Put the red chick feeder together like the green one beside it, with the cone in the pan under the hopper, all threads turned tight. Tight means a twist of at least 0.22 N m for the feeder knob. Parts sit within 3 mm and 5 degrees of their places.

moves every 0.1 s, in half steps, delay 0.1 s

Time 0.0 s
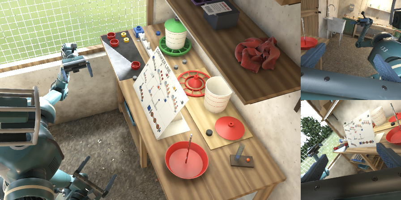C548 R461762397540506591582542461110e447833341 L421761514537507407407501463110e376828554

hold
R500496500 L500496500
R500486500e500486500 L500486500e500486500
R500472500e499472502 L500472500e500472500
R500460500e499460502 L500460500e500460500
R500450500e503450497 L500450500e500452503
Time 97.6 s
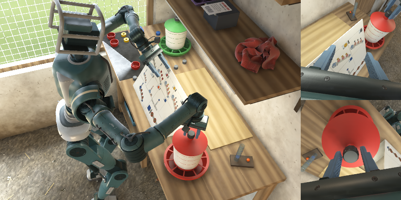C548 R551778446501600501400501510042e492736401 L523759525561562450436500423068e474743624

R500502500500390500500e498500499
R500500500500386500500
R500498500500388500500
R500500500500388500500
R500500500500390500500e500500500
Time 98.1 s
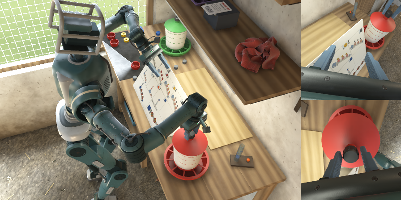C548 R551778446501600501438501421042e492737401 L523759525561562450436500423068e474743624

R500500500500388500500
R500500500500386500500
R500502500500388500500
R500500500500388500500
R500500500500388500500e500500500
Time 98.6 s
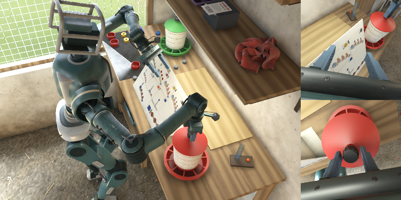C548 R551778446501600501533500406042e493738401 L523759525561562450436500423068e474743624

R500500500500388500500
R500500500500388500500
R500500500500388500500
R500500500500388500500e500500500
R500500500502388501500
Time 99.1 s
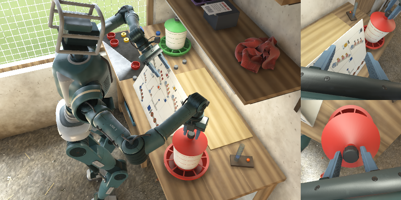C548 R551778446501600500597499477042e493738401 L523759525561562450436500423068e474743624

R500500500502386501500
R500500500500388500500
R500500500500388500500e500500500
R500500500500388500500
R500500500501386498500
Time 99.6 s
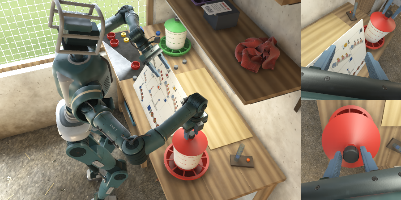C548 R551778446500600501571499571042e493739401 L523759525561562450436500423068e474743624

R500500500500388500500
R500500500500396500500e502498501
R500500500500432500500
R500500500
R500500500500496500500
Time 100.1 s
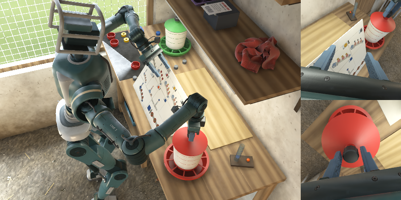C548 R551778446501600501508499600042e493739401 L523759525561562450436500423068e474743624

R500500500500500500460
R500500500500500500460
R500500500500502500463
hold
R500500500500508500500
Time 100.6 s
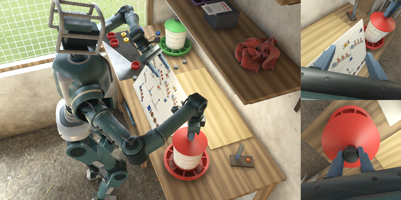C548 R551778446501600501509499600032e493739401 L523759525561562450436500423068e474743624

R500502500500544500500
R500502500500586500500
R500504500500608500500
R500506500500614500500e496492499
R500506500500614500500
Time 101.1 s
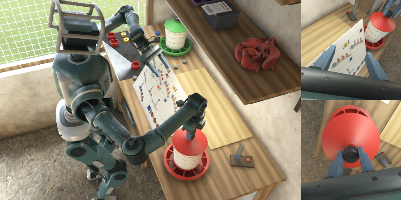C548 R551778446501600501571499570032e493738401 L522759525561562450436500423068e474743624

R500508500500614500500
R500510500500614500500
R500510500500612500500
R500512500502614501500
R500512500502614501500e500498500
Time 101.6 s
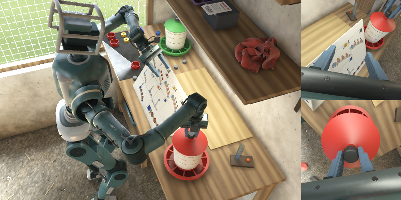C548 R551778446501600501597499476032e493738401 L522759525561562450436500423068e474743624

R500514500502614501500e496494499
R500516500502614501500
R500516500502614501500
R500516500502614501500
R500516500502612501500
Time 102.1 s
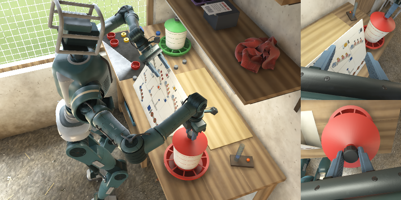C548 R551778446501600500530500405032e493737401 L522759525561562450436500423068e474743624

R500516500502614501500
R500516500502614501500e497498497
R500516500502612501500e497498497
R500516500502614501500e497500497
R500516500500614500500e497502497
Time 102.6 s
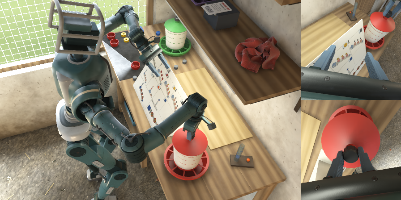C548 R551778446501600500435501424032e493736401 L522759525561562450436500423068e474743624

R500516500500614500500e495502496
R500516500500614500500e495502496
R500516500500614500500e495502496
R500516500500608500500e495502496
R500516500500570500500e497500497
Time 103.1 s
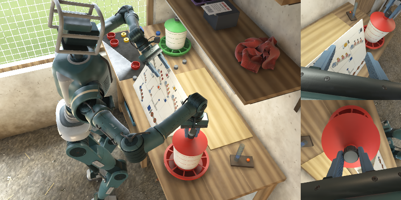C548 R551779446501600501401501513032e492736401 L522759525561562450436500423068e474743624

R500516500500530500500
hold
hold
R501516498502530501500
R501516498502552501500
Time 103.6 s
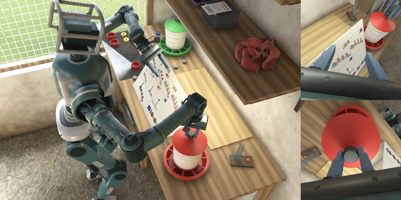C548 R551779446501600501405501531032e492735401 L522759525561562450436500423068e474743624

R500516497500542500500
R500516497499520502500
hold
hold
R501508498e502510501
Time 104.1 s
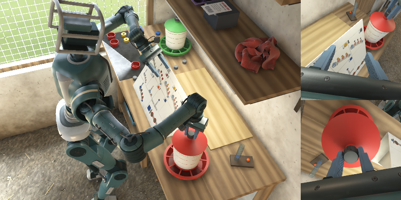C548 R551779446501600501412501548032e492735401 L522759525561562450436500423068e474743624

R501500498499502502518
hold
hold
hold
R500496500
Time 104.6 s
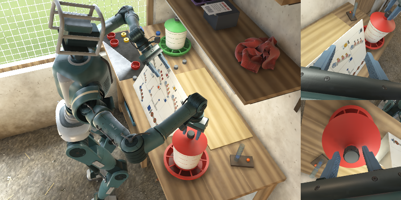C548 R551779446501600501412500548050e492736401 L522759525561562450436500423068e474743624

R501478498
R497458497501500498500
R481446492498496490500
R463448482494492482500
R448464474492488472500
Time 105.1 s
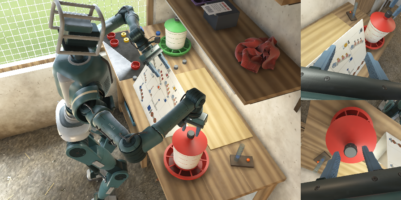C548 R548769444507600499411507546050e489736399 L523759525560562450436500423068e474743624

R440480472492484469500
R437490472492484469500
R441490473494484471500
R454492479497488476500
R469494487497492485500
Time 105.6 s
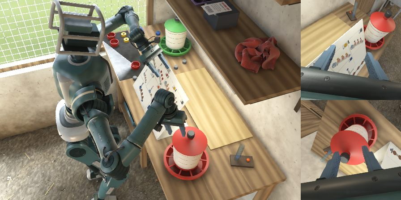C548 R533765438534594496412533533050e473748388 L522759525560562450436500423068e474743624

R485498493498496493500
hold
R500500500500500500500
hold
hold
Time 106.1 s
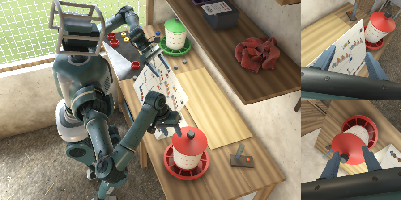C548 R531764437538593495413537531050e470751387 L523759525561562450436500423068e474743624

hold
hold
hold
hold
hold
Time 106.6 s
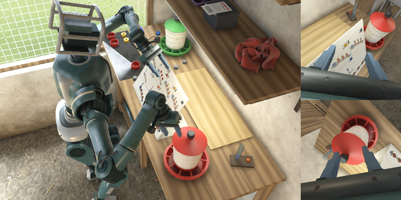C548 R531764437537593496412537531050e470750387 L523759525561562450436500423068e474743624

done
